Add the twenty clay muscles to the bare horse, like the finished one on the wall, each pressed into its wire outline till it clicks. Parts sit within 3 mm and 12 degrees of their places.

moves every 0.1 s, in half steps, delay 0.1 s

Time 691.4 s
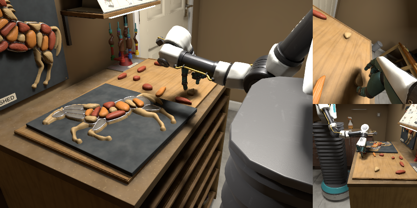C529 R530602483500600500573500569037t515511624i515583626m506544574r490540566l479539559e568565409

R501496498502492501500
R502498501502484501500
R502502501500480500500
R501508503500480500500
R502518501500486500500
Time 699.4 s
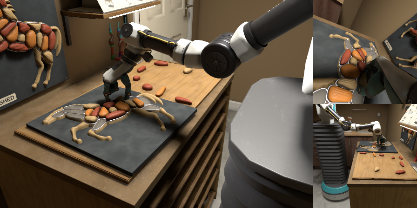C529 R461603454499600500408500461031t516513624i515573625m507545563r490543556l478542550e539550411

Rt500501500i500503500
Ri501503500
R501492496i501503500
R501486496i501503500
R501478496i501503500
R501468496
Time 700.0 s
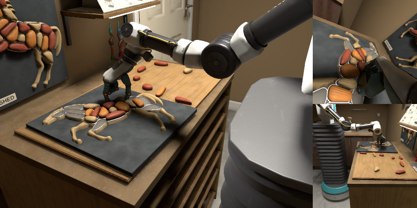C529 R461602454500600500408500461033t516513625i515577625m507545563r490543556l478542550e539550411

R501468496
R501472498t500501500i500501500m500499504r500499502l500499501
R501482498i499501500m500498507r500498506l501498505
Rm500498507r500499504l500498504
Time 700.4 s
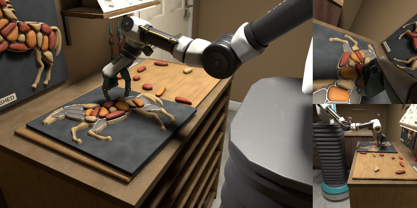C529 R461598454500600500408500460033t516513625i516578625m507544565r490542557l478541551e540550411

Rt499501500m500500506r500497504l501498506
Rm500501504r500498504
Rm500501503l501500504
Rl500500502
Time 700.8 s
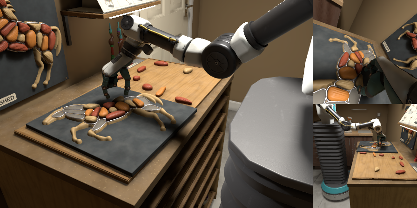C529 R461597454500600500408500460032t515514624i515579625m507544573r490539563l479539558e540550412

R495496496499500502500r500500502
R489496496496500505500
R482496495495500509500r500501501
R484496496496500509500r500501501
R490500498
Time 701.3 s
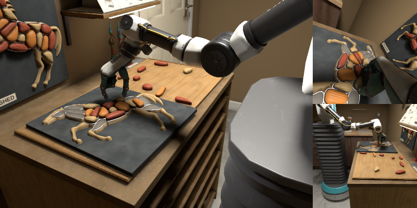C529 R459597453497600498408496460032t515514624i515579625m507544574r490539565l479539559e539549412

R495508496
R499522497499500502500
R500528496
R498506493
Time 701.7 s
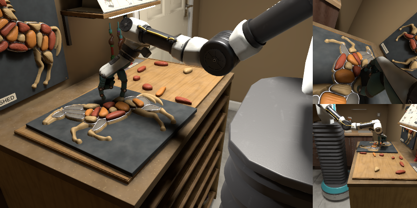C529 R457599453494600497408494460032t515514624i515579625m507544574r490540566l479539559e538549412

R492484488t500501500
R481484482
R471492480
R479516481
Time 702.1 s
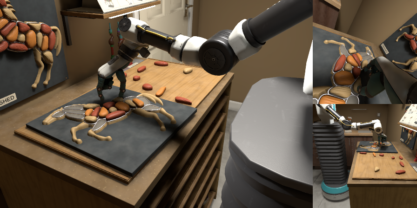C529 R456598452494600497408493460032t515514624i515579625m507544574r490540566l479539559e537548412

R492528488
R504512495t501510500
R511494500t501512500
R511492504t503513500
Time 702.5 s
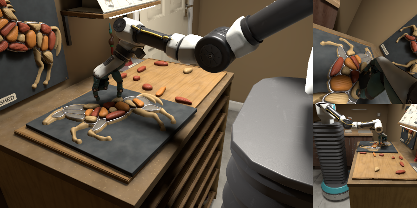C529 R453598451495600499408495461039t513507624i515579625m507544574r490540566l479539559e534546411

R509498504t503511500
R508516501t501501500
R508532497t499498500
R506536496t498496500
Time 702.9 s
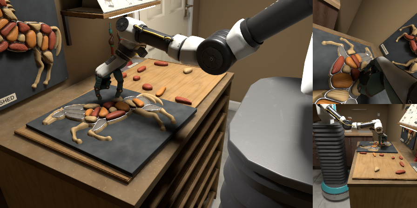C529 R454598452494600497408493461028t517519624i515579625m507544574r490540566l479539559e536548411

Rt498495501
Rt499494502
R503532499t499493502
R503520497t499492502
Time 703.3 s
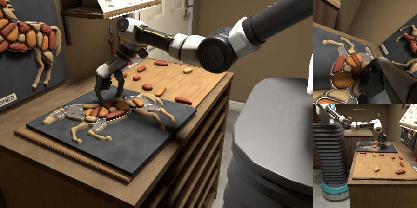C529 R455598452494600499408494461027t515519623i515579625m507544574r490540566l479539559e536547412

R504508495t498491502
R505498498
R507490498497500501500t499490501
R516488502501504498500
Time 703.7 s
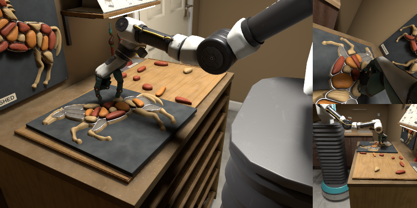C529 R455598452495600498408494461030t515516625i515579625m507544574r490540566l479539559e536547411

R526490504502506494500
R534496507504508491500t501503499
R529504507503508493500t501505499
R520516503502506494500
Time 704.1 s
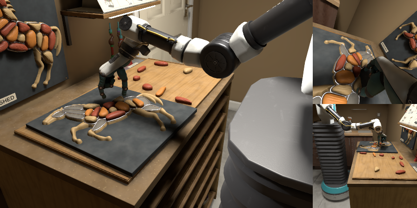C529 R459597453498600499407497464037t514510625i515579625m507544574r490540566l479539559e539550411

R510526502t500502500
R504526500t500501500
R501518496
R501508496
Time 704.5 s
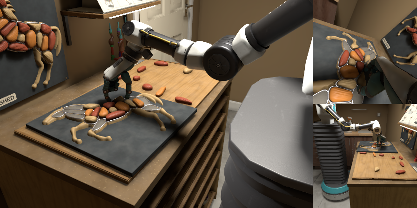C529 R461601454500600499406500466032t515514624i515579625m507544574r490540566l479539559e541551411

hold
hold
hold
Rt500505500i500495500
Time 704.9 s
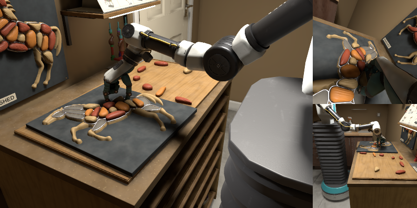C529 R462603454500600499406500466032t515514624i515579625m507544574r490540566l479539559e541552411

hold
hold
Rt500502500i500498500
Rt501506499i501494499m500500499r500500498l500500499
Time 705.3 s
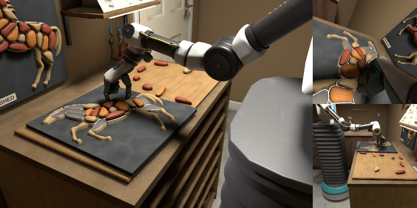C529 R462603454500600500406500466028t515517625i515576625m507544574r490540566l479539559e541552411

Rt501509499i501491499m500500497r500500497l501500497
R501494496
R501492498t501510499i501490499m500500497r500500497l501501497
R501486498m500500497r500500497
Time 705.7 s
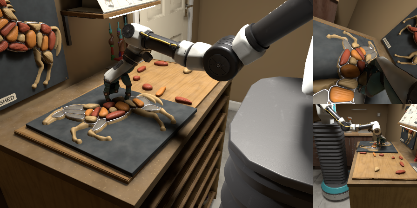C529 R462603454500600500406500466027t515518624i515575625m507544571r490540563l479539557e541552411

R501482498m500500497l500500498
R501470496m500500497r500500497l500500498
R501458496
R501456496m500500497r500501497l500501498
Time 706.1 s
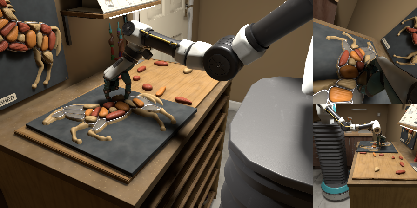C529 R462600454500600499406500466027t515518625i515575625m507544568r491540560l479539554e541552411

R501472496
Rm500500497l500501498
Rm500501498r499501498
hold
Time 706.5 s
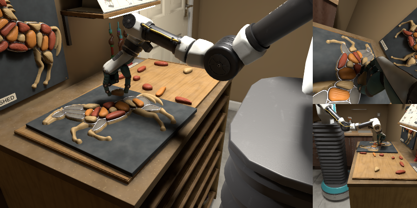C529 R462595454500600500406500466027t515518625i515575625m507544564r491541557l479541552e541552411

hold
R501500498m500500499r500502499l500501500
R501504496
R501504496
R501502496
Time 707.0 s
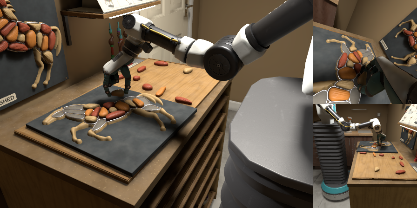C529 R462596454500600500406500466027t515518625i515575625m507545562r490543556l478542551e541552411

R501500498
hold
hold
hold
R501504496502494501500
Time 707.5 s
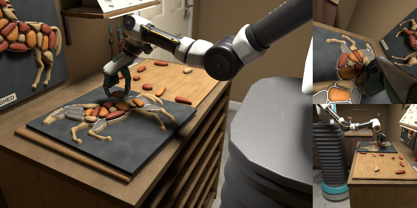C529 R462596454500600499406500466027t515518625i515575625m507545562r490543556l478542551e541552411

R501512496502490501500
R501522496500490500500
R500524496500494500500
R500522496
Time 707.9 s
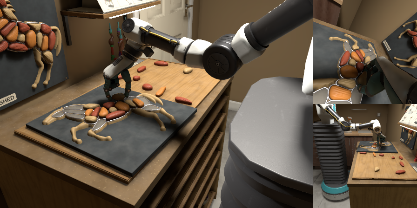C529 R462600454500600500408500461027t515518625i515575625m507545562r490543556l478542551e540551411

R501514496
R501506498
hold
R501498496
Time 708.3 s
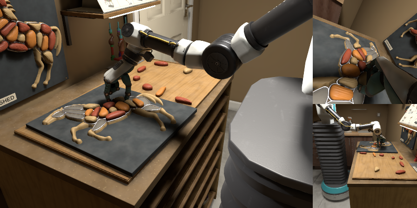C529 R462603454500600500408500461027t515518625i515575625m507545562r490543556l478542551e540551411

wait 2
Rt500505499i500495499
Rt500499500i501500500
Rt500498500i500502500
Rt500496500i500504500
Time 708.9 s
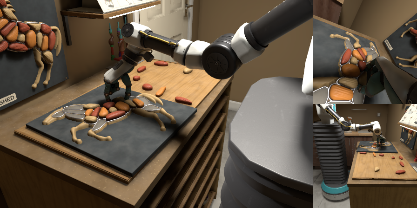C529 R462603454500600500408500461028t515517624i515576625m507545562r490543556l478542551e540551411

Rt500497500i500503500
hold
R501494496
R500488496i501502500
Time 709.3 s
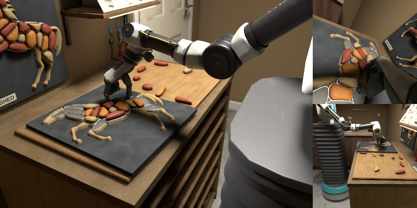C529 R462603454500600500408500461032t515514624i515578625m507545562r490543556l478542551e540551411

R499478497
R499468497
R501468498
R503474497m500499505r500499502l500500502
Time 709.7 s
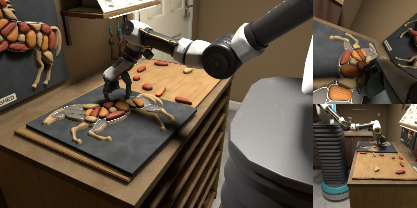C529 R461600454500600500408500461034t515514624i515580625m507545562r490543556l478542551e540551411

R503484499t500501500i500499500m500498507r500498506l501498505
R501488498m500498508r500498504l500499503
Rm500500506r500497504l501498505
Rm500501505r500498504
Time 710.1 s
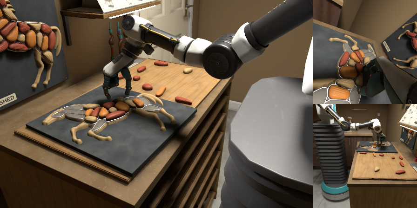C529 R462597454500600500408500461032t515514624i516579625m507543569r490541560l478540555e540551412

Rl501499504
R500498496l500500502
R493498495499500504500r500501502
R485496494498500506500
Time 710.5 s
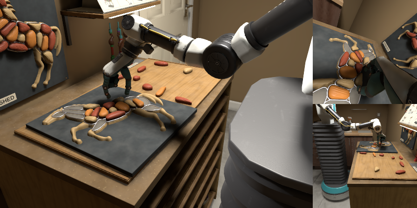C529 R462597454500600500408500461032t515514625i516579625m507544574r490539564l479539559e540551412

R481494493496500509500
R481496493496500509500
R490502494
R495508496
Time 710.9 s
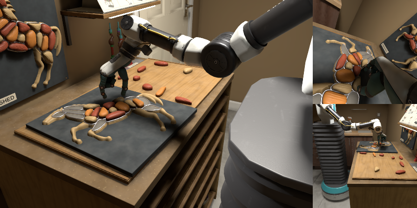C529 R458597453495600498408495461032t515514625i516579625m507544574r490540566l479539559e539550412

R499518497
R501526498
R501524496
hold
